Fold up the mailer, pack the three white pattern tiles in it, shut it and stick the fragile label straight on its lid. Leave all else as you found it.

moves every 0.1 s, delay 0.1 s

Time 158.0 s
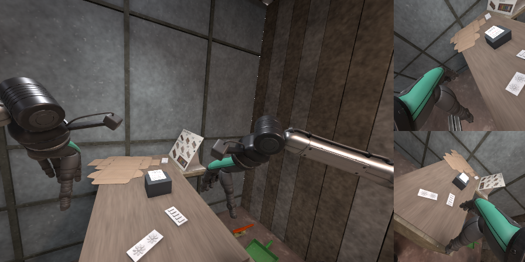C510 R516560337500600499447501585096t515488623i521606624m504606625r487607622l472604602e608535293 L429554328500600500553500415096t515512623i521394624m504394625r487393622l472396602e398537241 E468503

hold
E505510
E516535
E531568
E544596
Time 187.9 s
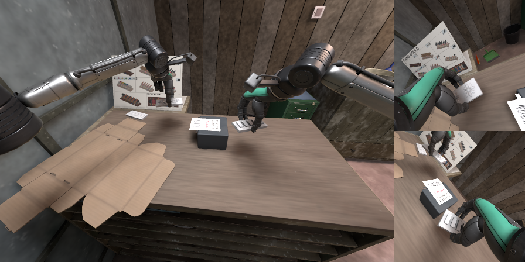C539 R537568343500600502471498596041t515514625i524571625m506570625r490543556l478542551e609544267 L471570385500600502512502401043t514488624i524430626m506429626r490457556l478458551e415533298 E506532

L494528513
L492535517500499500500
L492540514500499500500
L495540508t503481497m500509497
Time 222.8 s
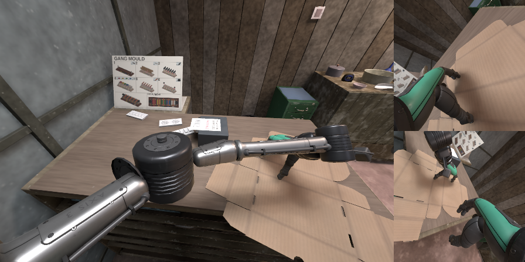C539 R626570301500600500436500577061t515508624i524584625m507585625r490540566l478539559e625535205 L564600330482598506488504401096t515512622i523400625m506394625r490460566l478461559e485552290 E506532

L497507503500501500500i501507502
Lt496495501 B500499500
R499500502 L497507504i501505501
R498500502 L496507504 B499498500
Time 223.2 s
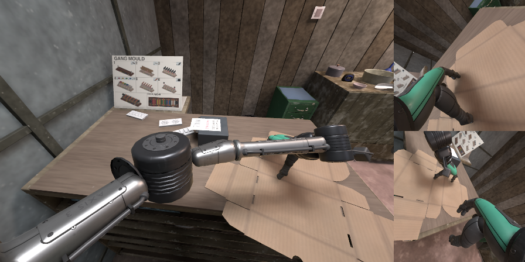C539 R626570301500600500436500577061t515508624i524584625m507585625r490540566l478539559e625535205 L564600330483598506487504401096t515513621i523401626m506394625r490460566l478461559e484552290 E506532

R497501503 L495508504i501504501 B499497500
R496501503 L494508504 B498495500
R496501504 L493508505 B498495500
R496501504 L493507505i502504501 B498494500
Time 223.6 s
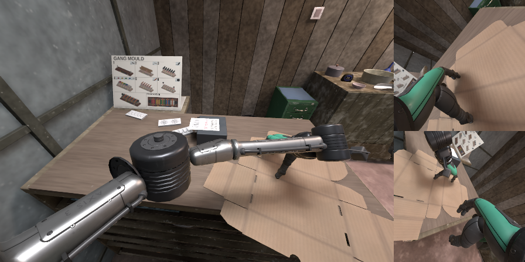C539 R624570302500600500436500577061t515508624i524584625m507585625r490540566l478539559e625535205 L563600331483598506487504401096t515512622i523400626m506394625r490460566l478461559e483552291 E506532

R494500504 L492507505 B498494500
R493500505 L491507506i502503500 B498493500
R493500505 L490507506 B498492500
R492501505 L490507506t497495501i502504501 B497491501
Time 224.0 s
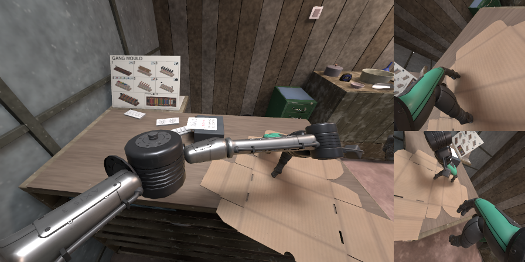C539 R622570303500600500436500577061t515508624i524584625m507585625r490540566l478539559e625535206 L560600332483598506487504401096t515512622i523400626m506394625r490460566l478461559e480553293 E506532

R492501506 L489507507i502506502 B497490501
R491500506 L489507507i502507502 B496490500
R490500506 L488508507i502505501 B496489500
R489501506 L487508507i502504501 B496489500
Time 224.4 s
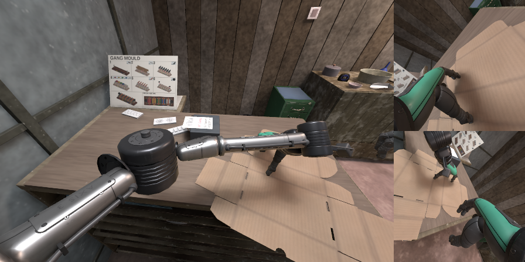C539 R618570305500600500436500577061t515508624i524584625m507585625r490540566l478539559e625535207 L557600334483598506487504401096t514513622i523401626m506394625r490460566l478461559e476553295 E506532

R489501506 L487508507 B496488501
R489501507 L486508508e486500506 B496487500
R488500507 L485508508500501501500i502504500 B496486501
R488500508 L485508508i502503500 B496486500
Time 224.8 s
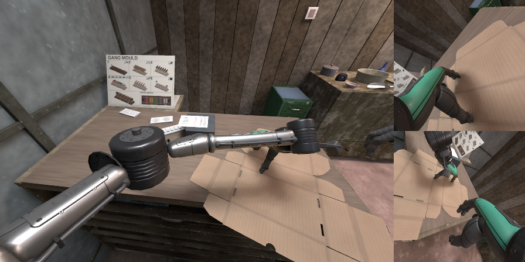C539 R613570307500600500436500577061t515508624i524584625m507585625r490540566l478539559e625535208 L552600336483598506487504401096t515512622i523401626m506394625r490460566l478461559e472553297 E506532

R486501508 L485508509i502504501 B495486501
R485501508 L484507509i502504501 B495485500
R486500508 L484507509t498495500 B495485500
R487500509 L484508509 B495484500
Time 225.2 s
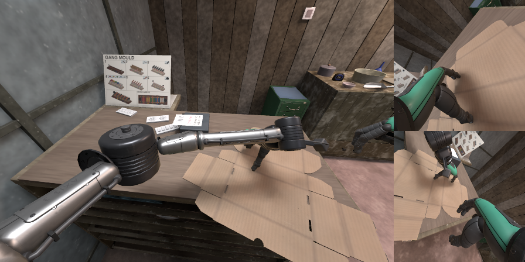C539 R607570309500600500436500577061t515508624i524584625m507585625r490540566l478539559e625535211 L546601339483598506487504401096t515512622i523401626m506394625r490460566l478461559e466553299 E506532

R486501509 L484507509i502505501 B494484501
R485501508 L483507510t499495501 B494483501
R485501508 L483507510i502506501 B494484501
R484500509 L483507510i502507501 B495483500
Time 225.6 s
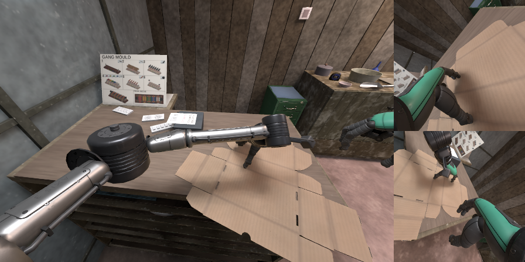C539 R601570312500600500436500577061t515508624i524584625m507585625r490540566l478539559e625535214 L540601342482598507487504401096t514513621i523401626m506394625r490460566l478461559e460554301 E506532

R484501509 L483507509i501507502 B494483500
R484501509 L482507509i501507502 B494483500
R484501509 L483507509i501507502e483499503 B494483501
R484500509 L482507509t500495501i501508502 B495482501
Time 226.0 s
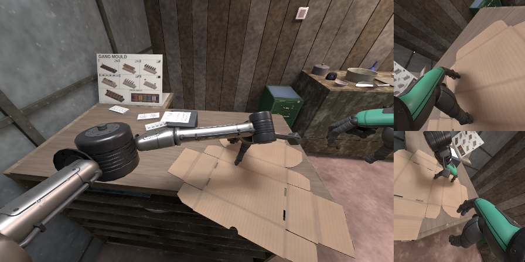C539 R594570315500600500436500577061t515508624i524584625m507585625r490540566l478539559e626536217 L533601345482598507487504401096t514513622i523401626m506394625r490460566l478461559e454554302 E506532

R484500509 L482507510 B494482501
R485501509 L483507510i501507501 B494483500
R484501508 L483507509499501501500i502505501 B494483500
R484500508 L483507509 B495483501
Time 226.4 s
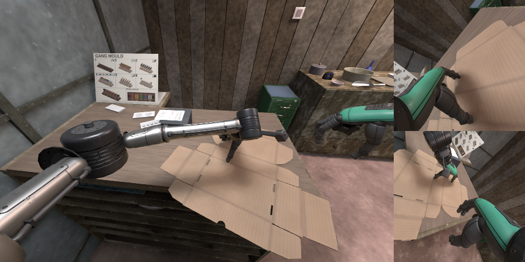C539 R588570318500600500436500577061t515508624i524584625m507585625r490540566l478539559e626536222 L527600348482598507487505401096t514513622i523402626m506394625r490460566l478461559e447554303 E506532

R485500509 L483507509t501495501i502504501 B495483501
R485501509 L484507509 B494484501
R485501509 L484507509 B494484500
R485500508 L484507508i502503500 B495484500
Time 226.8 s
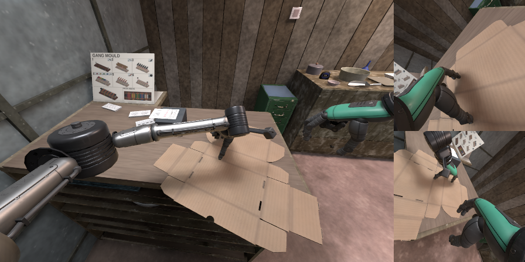C539 R581570321500600500436500577061t515508624i524584625m507585625r490540566l478539559e626537226 L520600351482598507486504401096t514513622i523402626m506394625r490460566l478461559e442554303 E506532

R486500509 L484507508i502503500 B495484500
R486501509 L485507509 B495484501
R486501508e499497510 L486507508e487499499 B495485501
R487501507 L486507508t501495501e488498499 B495486500
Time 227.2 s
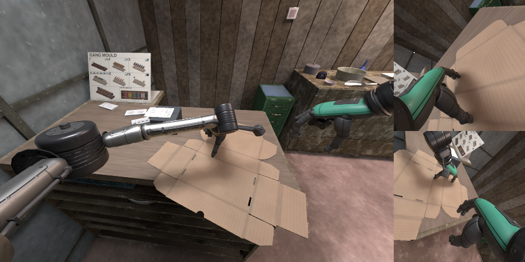C539 R575570324500600500436500577061t515508624i524584625m507585625r490540566l478539559e625538231 L514600354482598507486504401096t514513622i524401626m506394625r490460566l478461559e436554303 E506532

R487500508 L486507508i501504501 B495486500
R487501507 L487507507i501505501 B495486500
R489501507 L488507507t502496501i501506501 B496487501
R490501507 L488507507i501507502 B496488501
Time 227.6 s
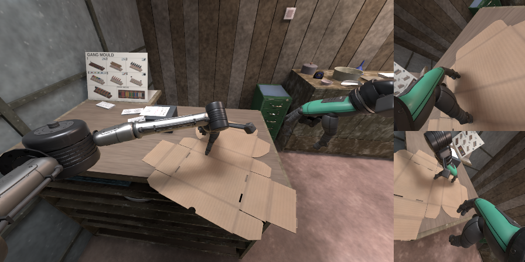C539 R570570326501600500436500577061t515508624i524584625m507585625r490540566l478539559e624537236 L509600356482598507486504401096t514512622i523401626m506394625r490460566l478461559e432553302 E506532

R489500507 L488507506 B496489500
R490501506 L489507506i501508502 B496489500
R491501505 L490507505t503496501 B497490500
R491501505 L491507505 B497490501
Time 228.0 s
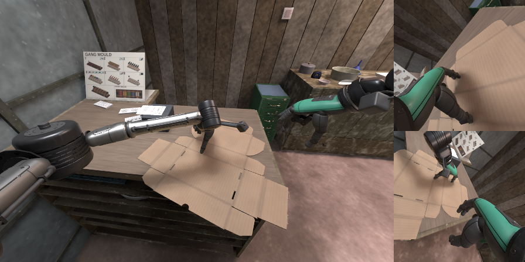C539 R566570328501600500436500577061t515508624i524584625m507585625r490540566l478539559e624537239 L505600358482598507486504401096t514513622i523401626m506394625r490460566l478461559e429553302 E506532

R492500506 L492507505 B497491500
R492500505 L492507504499500500500i501507501 B497492500
R494500505 L493507504t504495501i502506501 B498493500
R494501504500501500500 L494507504 B498494500
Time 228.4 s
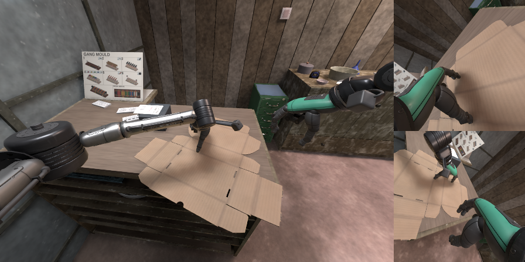C539 R562570329501600500436500577061t515508624i524584625m507585625r490540566l478539559e623537242 L501600360482598507486504401096t514513622i523402626m506394625r490460566l478461559e426553301 E506532

R495501504 L495507503t504496501 B498494500
R496501504 L496507503 B498495500
R497500503 L497507502t504496501 B499496501
R498501503 L498507502 B499497500
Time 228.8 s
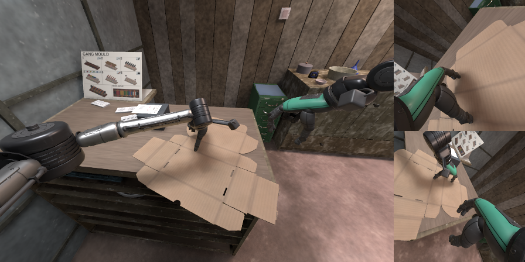C539 R560570330501600500437500578061t515508624i524584625m507585625r490540566l478539559e622537244 L499600361482598507486504401096t514513622i523402626m506394625r490460566l478461559e425553300 E506532

L498507502t505496501
R499501502
Li501506501
hold
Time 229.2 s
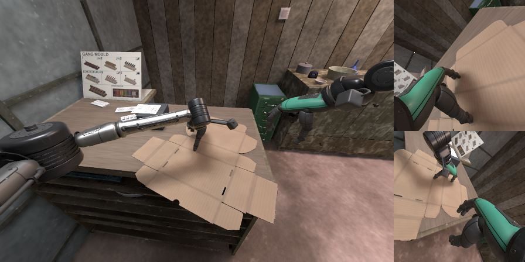C539 R560570331500600500437500578061t515508624i524584625m507585625r490540566l478539559e622537245 L498600361482598507485504401096t515513622i523402626m506394625r490460566l478461559e424553300 E506532

L500507501499500500500
Lt505496501i501507502
hold
hold
L500501501500500500500i501506501
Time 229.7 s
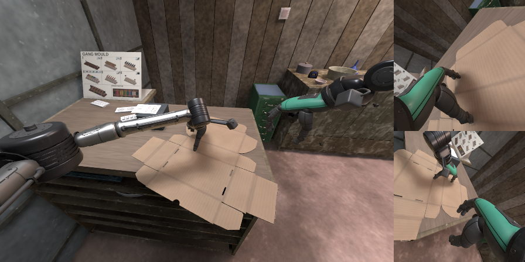C539 R560570331501600500437500578061t515508624i524584625m507585625r490540566l478539559e622537245 L498600361482598507485504401096t515513622i523402627m506394625r490460566l478461559e424553300 E506532

Li501505501
Li500503500
Li500500499
Lt502497500
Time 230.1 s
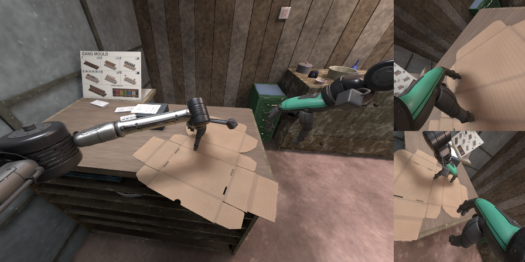C539 R560570331501600500437500578061t515508624i524584625m507585625r490540566l478539559e622537244 L498600361482598507485505401096t517511622i524405627m506394625r490460566l478461559e424553300 E506532

Li499500500
hold
hold
hold
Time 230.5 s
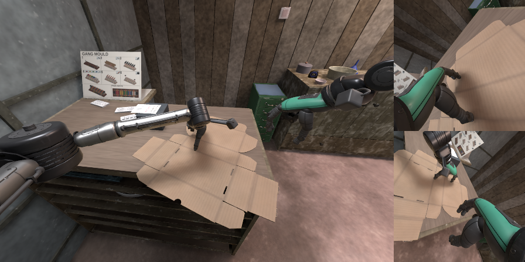C539 R560570331501600500437500578061t515508624i524584625m507585625r490540566l478539559e622537244 L498600361482598507485504401096t517510622i523403626m506394625r490460566l478461559e424553300 E506532

Li500502500
L500502501
hold
Li499502501
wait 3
Li500501500
Li500502500
Li500501500
Lt501498501i500502501
hold
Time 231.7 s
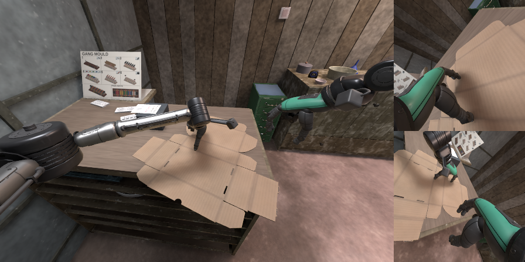C539 R560570331501600500437500578061t515508624i524584625m507585625r490540566l478539559e622537244 L498600361482598507485504401096t517511622i523404627m506394625r490460566l478461559e424553300 E506532

Li501500500
Li500497499
Li500496498
Lt501498500i500496499
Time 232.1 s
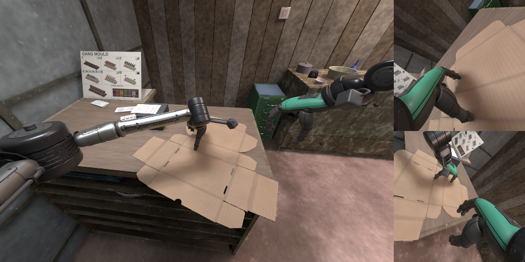C539 R560570331501600500437500578061t515508624i524584625m507585625r490540566l478539559e622537244 L498600361482598507485504401096t517510623i523404627m506394625r490460566l478461559e424553300 E506532

Li501494499
Li501494499
Lt502498500i501495498
hold
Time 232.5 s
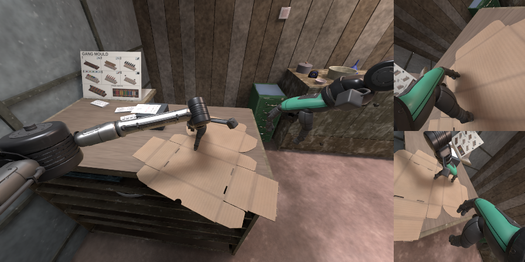C539 R560570331500600500437500578061t515508624i524584625m507585625r490540566l478539559e622537244 L498600361482598506485504401096t517510622i524397625m506394625r490460566l478461559e424553300 E506532

hold
Li500497499
hold
hold
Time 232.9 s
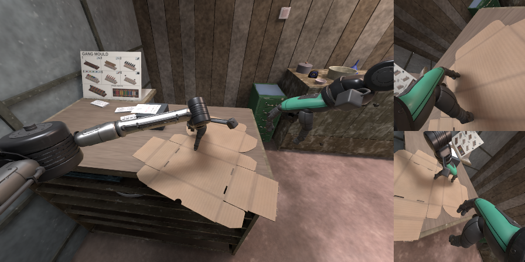C539 R560570331501600500437500578061t515508624i524584625m507585625r490540566l478539559e622537244 L498600361482598506485504401096t517510622i524397625m506394625r490460566l478461559e424553300 E506532

hold
hold
hold
hold
hold
hold
Lt501498500
hold
hold
Lt501498501
hold
hold
hold
hold
Lt500498500
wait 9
L499502503501498500500
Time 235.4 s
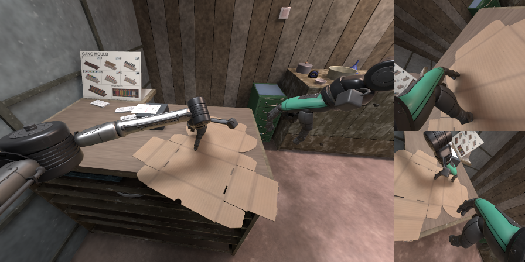C539 R560570331500600500437500578061t515508624i524584625m507585625r490540566l478539559e622537244 L498600361482598506485504401096t516510622i524396625m506394625r490460566l478461559e424553300 E506532

L498503506501496500500
L497503511501492500500
L497503515501489500500t500497501
L497503517501487500500
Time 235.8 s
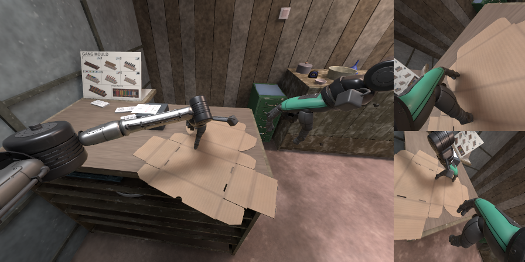C539 R560570331501600500437500578061t515508624i524584625m507585625r490540566l478539559e622537244 L498600364481598505493503400096t515511622i524396625m506394625r490460566l478461559e426553300 E506532

L497502518501487500500
L496502518502487500500
L496502517502487500500i500498499
L497502517501487500500t503497500
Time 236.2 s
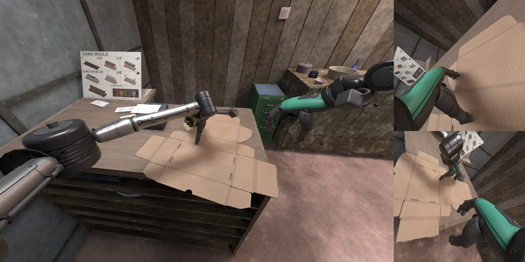C539 R560570331501600500437500578061t515508624i524584625m507585625r490540566l478539559e622537244 L496601370481598501510503401096t514512622i524395625m506394625r490460566l478461559e433553302 E506532

L497502516501487500500t504497501
L498502512502491500500i500497499
L498501507502495500500t504497501
L499498502501499500500
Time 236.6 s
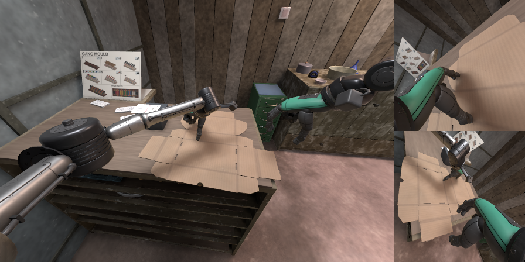C539 R560570331501600500437500578061t515508624i524584625m507585625r490540566l478539559e622537244 L495601375481598499524503403096t514513622i524395625m506394625r490460566l478461559e440552302 E506532

L499493500501502500500t504496501
L499485500501503500500i500501500
L500476499501503500500t499502501e494488502
L501473499t498503500e497486502
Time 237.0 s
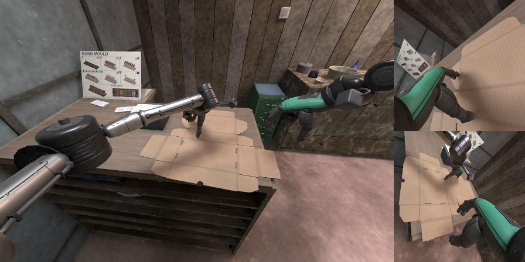C539 R560570331500600500437500578061t515508624i524584625m507585625r490540566l478539559e622537244 L495597375481598500522504403096t518509623i524396625m506394625r490460566l478461559e439551302 E506532

L500475499t498503500e499488502
L500484500
hold
hold
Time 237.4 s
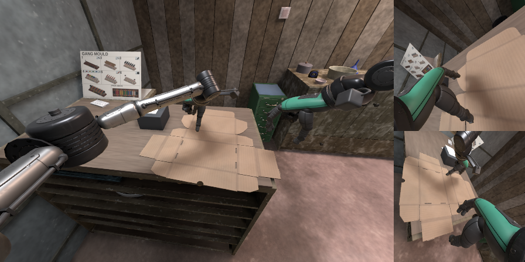C539 R560570331500600500437500578061t515508624i524584625m507585625r490540566l478539559e622537244 L495588375481598500521504402096t515513623i523399626m506394625r490460566l478461559e438546303 E506532

L500499500
hold
hold
hold
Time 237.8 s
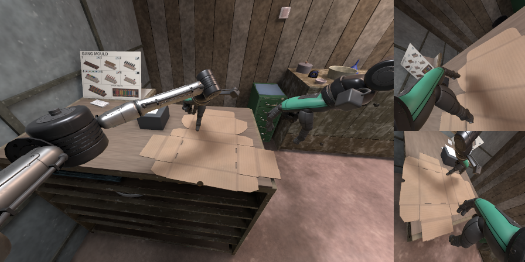C539 R560570331500600500437500578061t515508624i524584625m507585625r490540566l478539559e622537244 L495588375481598500521504402096t515513623i523399626m506394625r490460566l478461559e438546303 E506532

Li499496498m500506501
Li497496498m498532495
Li494496498m499555473
Li494496498m500550456
Lm504526461
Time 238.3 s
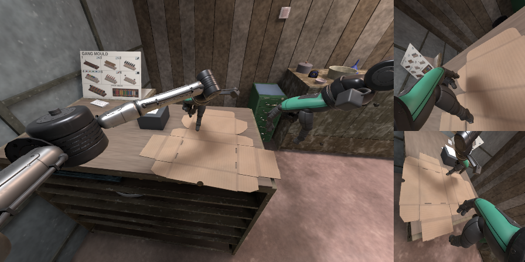C539 R560570331501600500437500578061t515508624i524584625m507585625r490540566l478539559e622537244 L495588375481598500521504402077t515513623i519399625m503442608r490460566l478461559e438546303 E506532

Li498496498
Lm500502493
Lm500500495
Lm500500496
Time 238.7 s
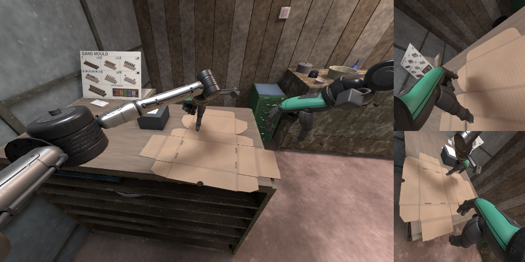C539 R560570331501600500437500578061t515508624i524584625m507585625r490540566l478539559e622537244 L495588375481598500521504402070t515512623i516399625m506457578r490460566l478461559e438546303 E506532

Rt500498501i499503501m499495499
Rt500492501i497510501m498479489
Rt500485500i495517500m499466472
Rt500483498i494516498m500468458
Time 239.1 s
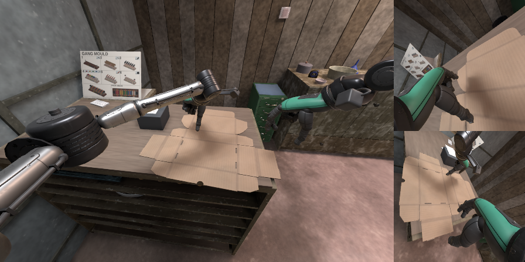C539 R560570331500600500437500578062t515503625i522592626m504569618r490540566l478539559e622537244 L495588375481598500521504402070t515512623i516399625m506456574r490460566l478461559e438546303 E506532

Rt500488498i495510497m503482467
Rm501494483
Rm500498493
Ri499503499m500500495
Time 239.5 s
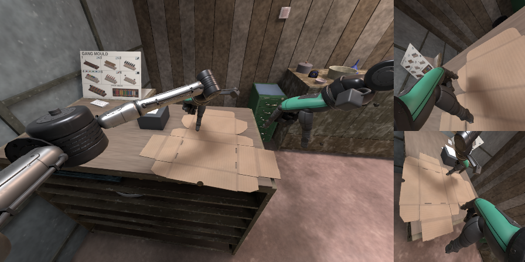C539 R560570331500600500437500578069t515488623i516602625m506544579r490540566l478539559e622537244 L495588375481598500521504402070t515512623i516399625m506456574r490460566l478461559e438546303 E506532

Rm500500496
hold
hold
hold
L499503500500504498500
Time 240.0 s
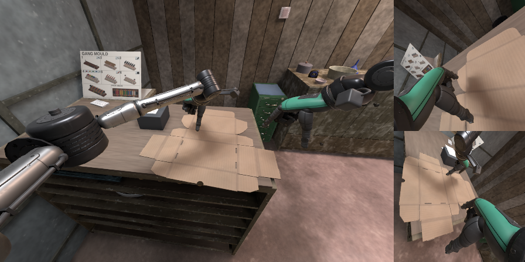C539 R560570331500600500437500578071t515488623i515605624m506543575r490540566l478539559e622537244 L495588375481598500521504402070t515512623i516399625m506456574r490460566l478461559e438546303 E506532

L499507500499508496500
L498511500498512494500
L498513499498514493500
L498514499499516492500
